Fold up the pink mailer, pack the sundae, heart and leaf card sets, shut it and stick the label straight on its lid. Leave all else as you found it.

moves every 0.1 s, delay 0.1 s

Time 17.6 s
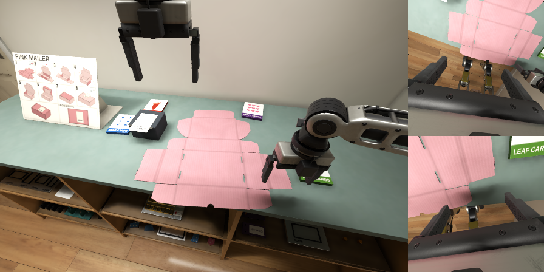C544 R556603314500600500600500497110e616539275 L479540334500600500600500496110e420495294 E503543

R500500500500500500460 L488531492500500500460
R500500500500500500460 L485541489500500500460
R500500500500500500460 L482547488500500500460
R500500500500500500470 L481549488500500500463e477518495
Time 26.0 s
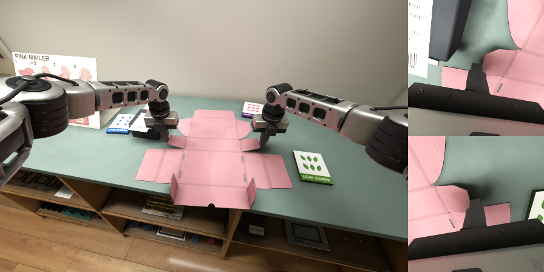C544 R554617363501600500600499496000e582547299 L461617367499600500600501497000e428538307 E503543

R475486501500500503500 L524486498
R468492501500499506500 L531493498499501495500
R463500502500499507500 L537500498499501494500
R465507503500500506500 L535506498499500494500e517503502
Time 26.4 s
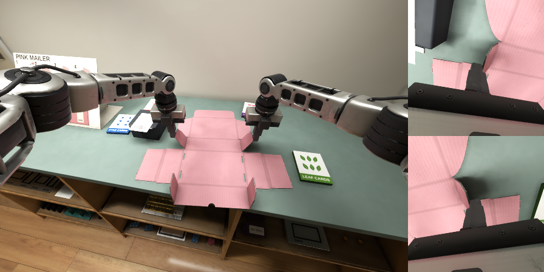C544 R545612363496600500600504497000e580545300 L470612366503600500600497496000e431536308 E503543

R466506502501500507500 L533506498500500493500
R469511501501500507500 L530511498500500493500
R474517501500500505500 L525518499500500495500
R481520501500500503500 L519520499500500497500
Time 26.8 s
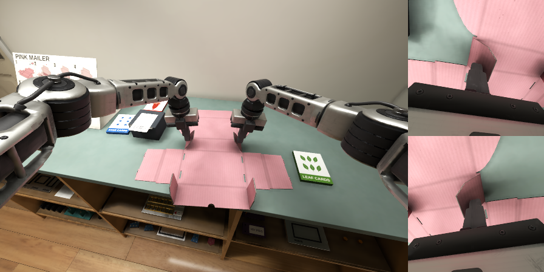C544 R530617364487599500599513497000e571550301 L485617366513599499599487497000e440541308 E503543

R487519501 L512519499
R493515500 L507515500
R497510500 L503510500
R502500500 L500500500
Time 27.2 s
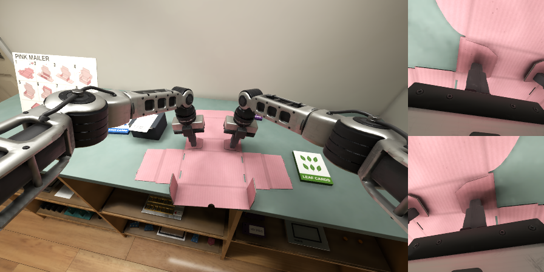C544 R526623364485599500599515497000e567553301 L488623365514599499599486497000e444546308 E503543

R504491500 L496491500
R511482500500500499500 L490481502500500501500
R517476499500500498500 L483476502500500502500
R524479499500500496500e519485499 L476479501500500503500
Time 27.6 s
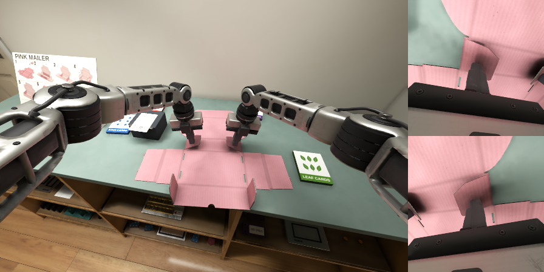C544 R529618364486599500599514497000e570551301 L485618366513599500599487496000e441543308 E503544

R528484498499500495500 L471484501500500504500
R529489495499500494500 L470489499500500507500e483484498
R525492491499500493500 L474491494501501508500
R514496478500500494500 L484487482501510506500
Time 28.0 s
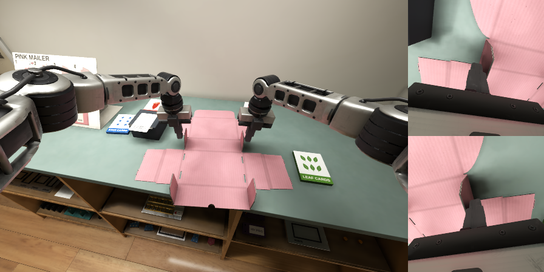C544 R542611362496600500600504497000e580545300 L472611365504600500600496496000e431535307 E503543

R500499465500500496540 L493483470500520503540
R485502461500500498540 L498482461500528502540
R472505464499500499540e506501497 L500484457500533501540e473482491
R461509473499500500540e490503504 L502490458500536501540e479486491
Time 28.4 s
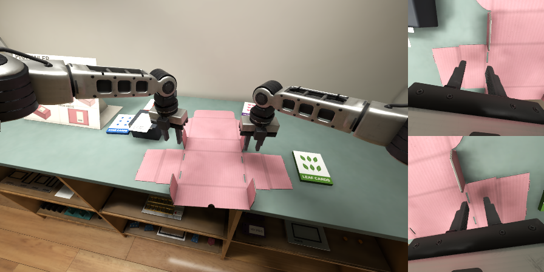C544 R539612349500600501600500497040e588545297 L471605352500600501594500465054e422529305 E503543

R455511482500500500540e478506509 L504496460499537501525e484492493
R455513486500500500521 L506499461499537500500e487496494
R460513488 L506500462499536500500e490496495
R472515492 L506499461499536500500e490496495
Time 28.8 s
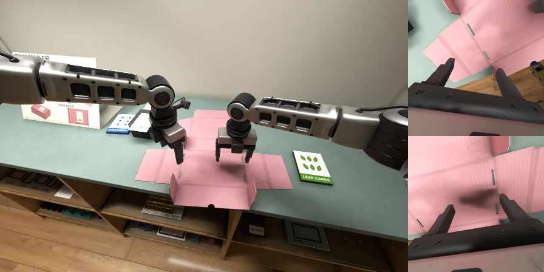C544 R521616340500600500600500497091e581547299 L473603334500600501561500421084e414525301 E503544

R485517495 L505499462499536500500e492498496
R494518497 L505500465500534500500e495497497
R498518497 L505500469500530500500
R499516498 L503499477499522500500
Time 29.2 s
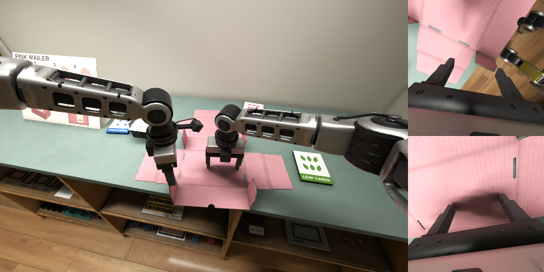C544 R515624338500600500600500497091e575551300 L476602319500600501514501401084e410523300 E503543

R500514499 L502499486499513500500
R500515499 L501501494500506500500
hold
hold
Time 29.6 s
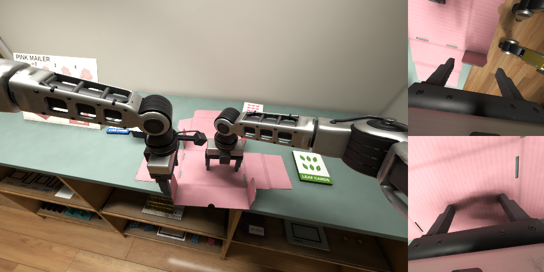C543 R515625338500600501600500497091e574553300 L476602314500600501496501400084e410523300 E503543

hold
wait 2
L500500503
L500501504
hold
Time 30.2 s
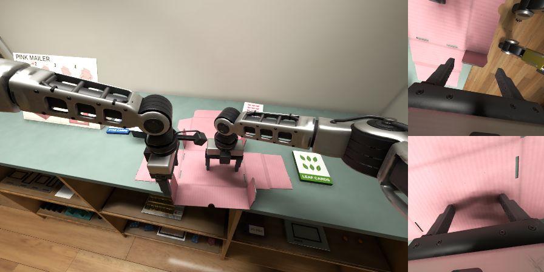C544 R515625338500600501600500497091e574553300 L476602314500600501496501400084e410523300 E503543

L500501502
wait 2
L500515502
L500530501
L500537501
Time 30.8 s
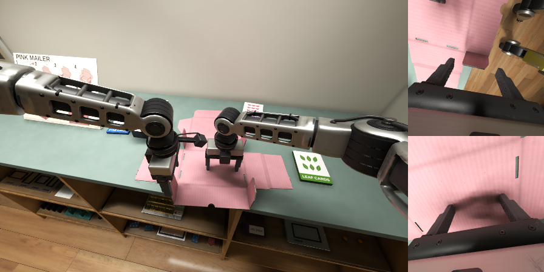C544 R515625338500600501600500497091e574553300 L476608314500600501496501400084e411526301 E503543

L500534503e509515505
L501520508e506509503
L501504514e505502502
L501490517
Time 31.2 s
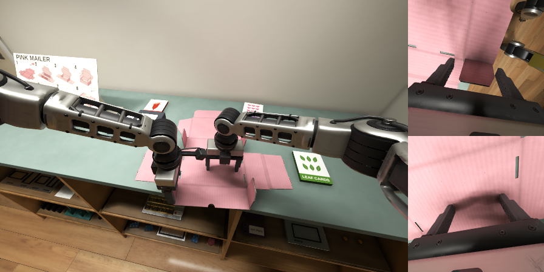C544 R515624338500600501600500497091e574553300 L477617317500600500496500400084e413530302 E503544

L501482519
L501481523
L501483528
L502487532
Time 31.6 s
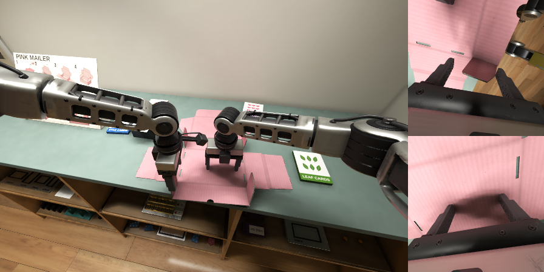C543 R515624339500600501600500496091e574553301 L477609324500600499496499400085e414527303 E503543

L502493535
L502499535
L501505534
L501510530e513504505
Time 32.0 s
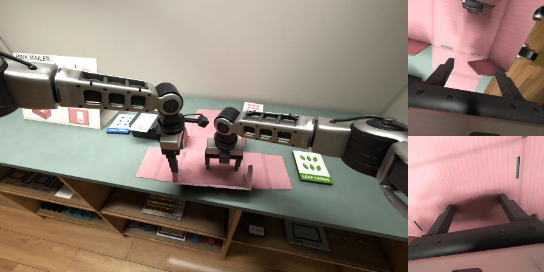C543 R515625339500600501600500496091e574553301 L478606337500600499496499400084e418528304 E503543

R501513497 L500513526
R501505498 L500513517
R501493498 L500510509501501500500
R500474495 L499507501
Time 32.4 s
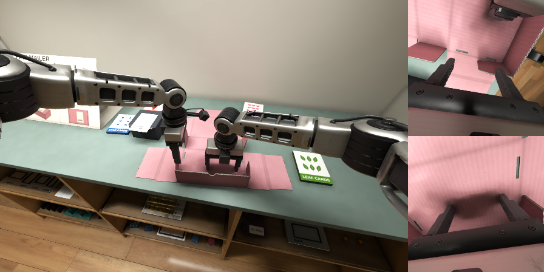C544 R515625338500600500600500496091e574553300 L478609344500600499496499400083e422529305 E503543

R498457493500500501500 L498506497
R497454484e511477502 L498506496
R497461475e513479500
R497477467
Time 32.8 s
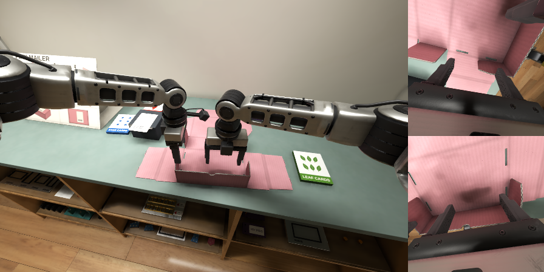C544 R514608333499600501600501496091e578546300 L478608344500600499496499400083e422530305 E503543

R497493465
R498505475
R499512487
R500515496
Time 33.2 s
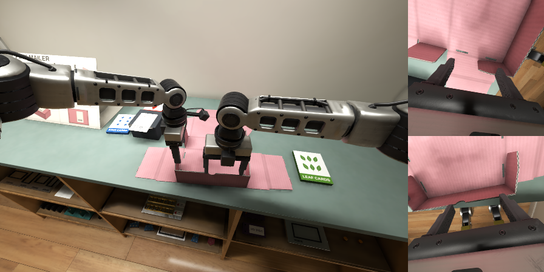C544 R513606320499600500600501496091e583545299 L478608344500600499496499400083e422530305 E503543

R500514499 L499505499
R499511501 L499497500
R500512502 L499488504
L501485521
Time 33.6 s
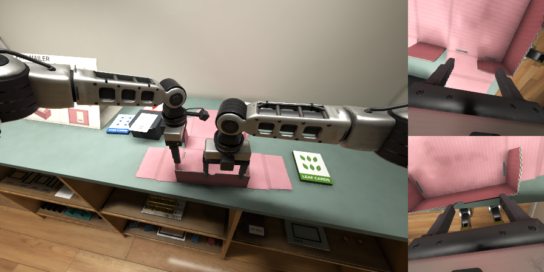C544 R514607320500600501600500496091e582546299 L478606344500600500496500400084e422529305 E503543

L502489538
L504496548
L503503549e539512508
L502514539e538516505
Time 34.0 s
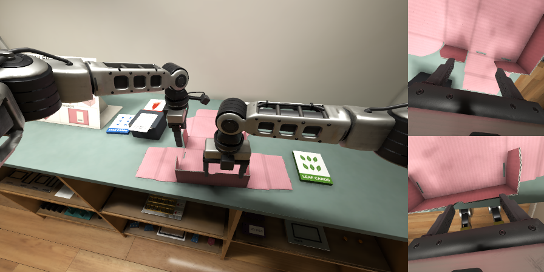C544 R514607320500600501600500496091e582545299 L478603362500600499496499400084e434532309 E503543

L502525527
L501535514
L500539504
L499525495
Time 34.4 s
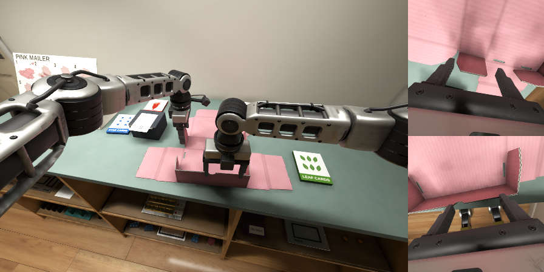C544 R514607320500600501600500496091e582546299 L479614369500600499496499400084e443539309 E503543

L500506489
L499493485
L499486482e480483501
L498483479
